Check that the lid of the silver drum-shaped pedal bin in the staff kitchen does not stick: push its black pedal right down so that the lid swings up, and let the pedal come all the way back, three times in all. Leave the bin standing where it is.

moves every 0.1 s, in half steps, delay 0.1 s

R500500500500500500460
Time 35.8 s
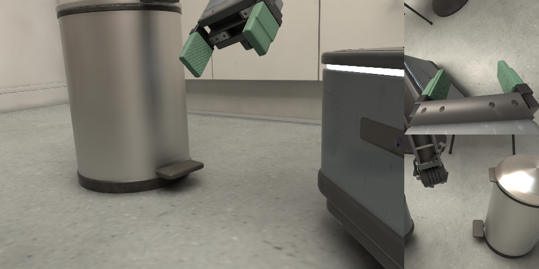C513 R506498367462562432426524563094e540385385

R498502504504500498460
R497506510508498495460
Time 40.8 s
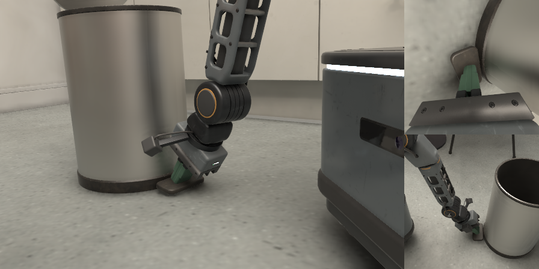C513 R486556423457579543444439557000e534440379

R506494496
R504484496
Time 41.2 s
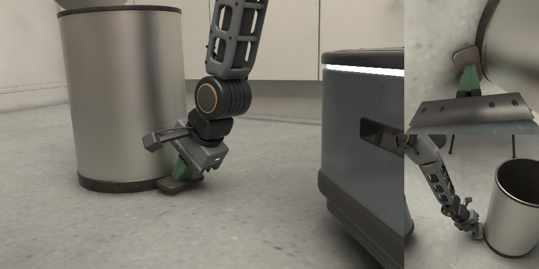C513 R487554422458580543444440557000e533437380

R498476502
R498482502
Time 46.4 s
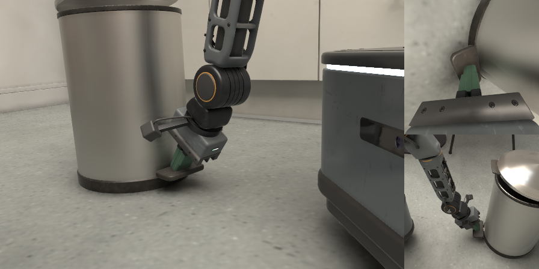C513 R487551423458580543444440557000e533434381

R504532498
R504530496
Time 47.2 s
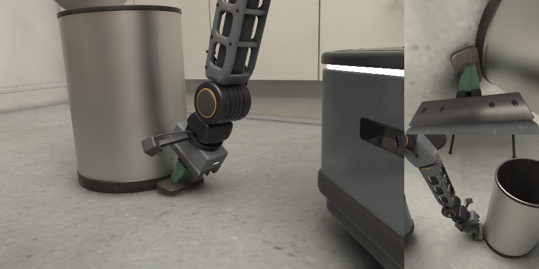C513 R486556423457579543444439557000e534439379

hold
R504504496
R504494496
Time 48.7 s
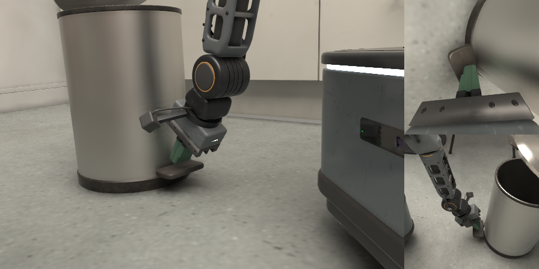C513 R487547423458580543444440557000e532428382

R515476485500500500540
R528456472500500500540
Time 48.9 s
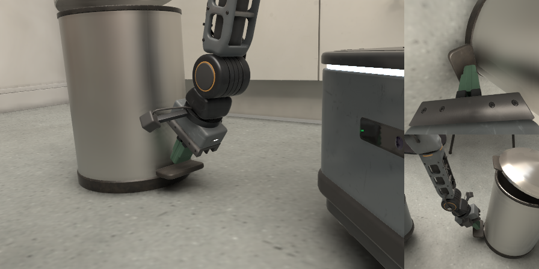C513 R487546422458580543444440557000e532427382

R539440461500500500540
R545430456500500500540
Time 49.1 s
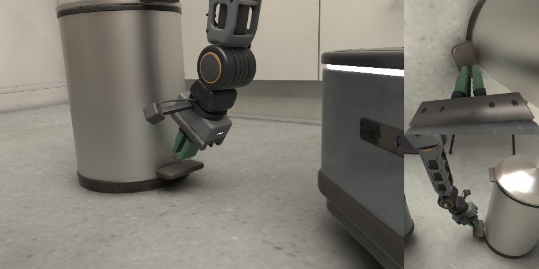C513 R490542420458580543444440557013e531421382

R545432456500502500540
R545432456500500500540
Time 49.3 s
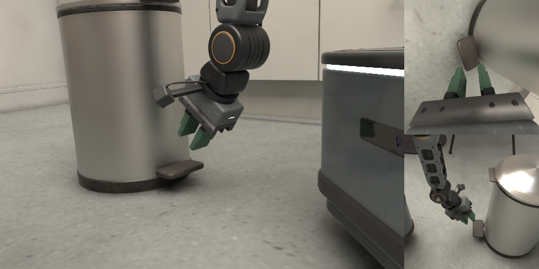C513 R496532414458580543444440557035e530407381

R544432454500500500540
R544430454500500500540
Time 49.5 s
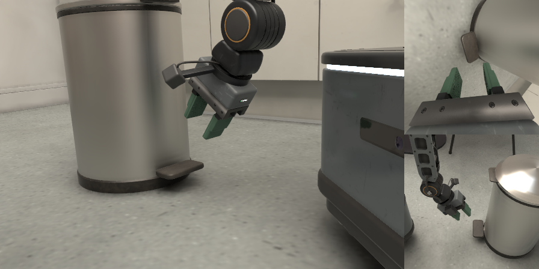C513 R500527410458580543444440557049e530403381

R543434458500500500536
R532452469
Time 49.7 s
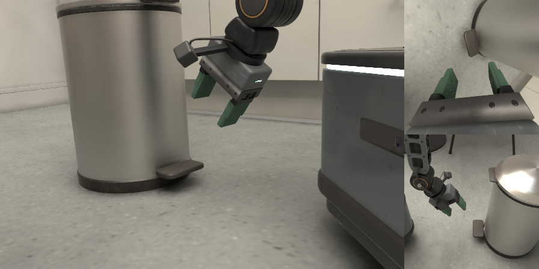C513 R505519405458580543444440557067e531394380

R520470478
R509486489
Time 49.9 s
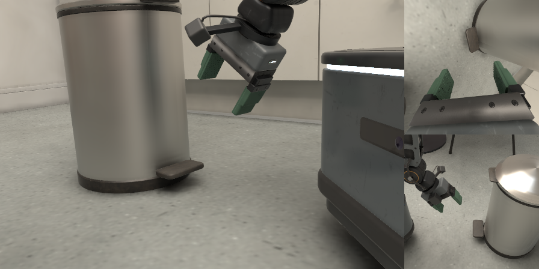C513 R508513401458580543444440557085e532389378

hold
hold
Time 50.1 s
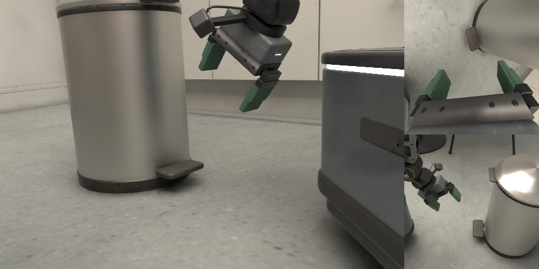C513 R510511400458580543444440557094e533387377

hold
hold
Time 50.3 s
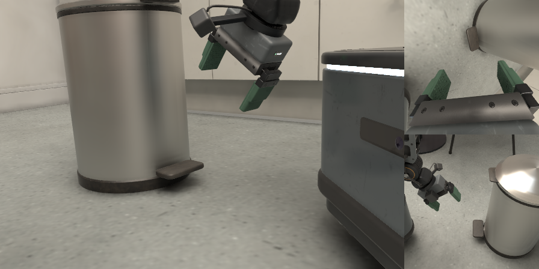C513 R510511400458580543444440557094e533387377

hold
hold
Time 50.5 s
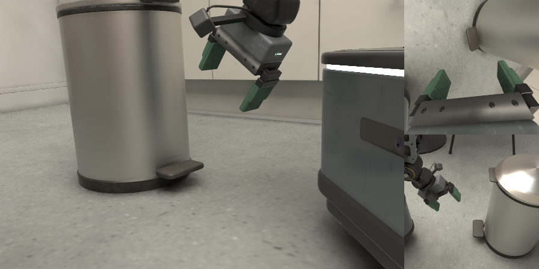C513 R510511400458580543444440557094e533387377

hold
hold
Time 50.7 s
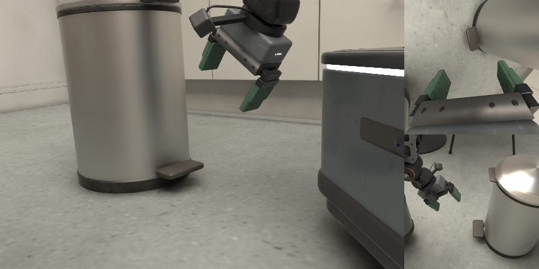C513 R510511400458580543444440557094e533387378

hold
hold
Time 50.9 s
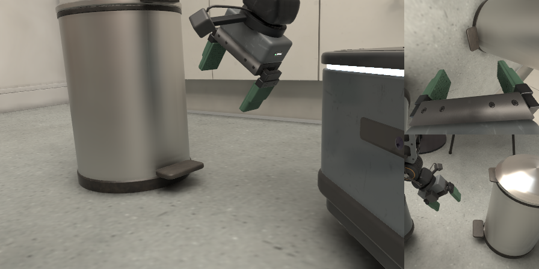C513 R510511400458580543444440557094e533387378

done
